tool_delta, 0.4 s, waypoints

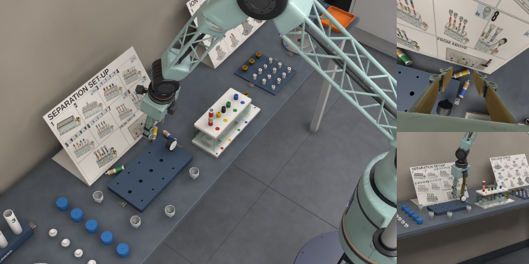R -147 1433 1167, -17 96 21, 48 -10 87, 68. Camera 1492, 1 78 62, 100 -1 0

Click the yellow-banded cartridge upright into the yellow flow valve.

R496498528500501498500
